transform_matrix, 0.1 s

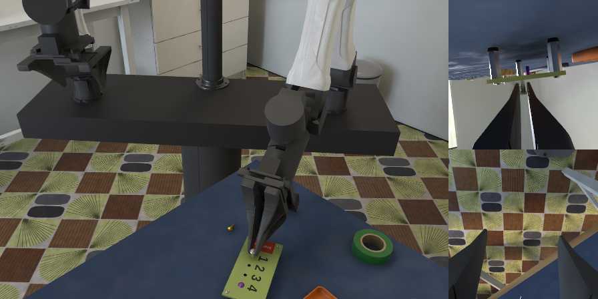R 261 -210 197, 3 2 -100, 1 100 2, 75. L 503 125 42, 83 -33 -45, 38 92 3, 8. Camera 940 110 525, -82 -7 -57, -8 100 0
right matrix: -1.000 0.006 0.030 0.261 0.007 1.000 0.024 -0.210 -0.030 0.025 -0.999 0.197; gripper: 0.075
left matrix: -0.409 0.381 0.829 0.503 0.200 0.924 -0.325 0.125 -0.890 0.033 -0.454 0.042; gripper: 0.008

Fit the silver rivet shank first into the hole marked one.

right matrix: -1.000 0.004 0.031 0.261 0.005 1.000 0.024 -0.210 -0.031 0.024 -0.999 0.197
left matrix: -0.409 0.381 0.829 0.502 0.200 0.924 -0.325 0.125 -0.890 0.033 -0.454 0.042; gripper: 0.023
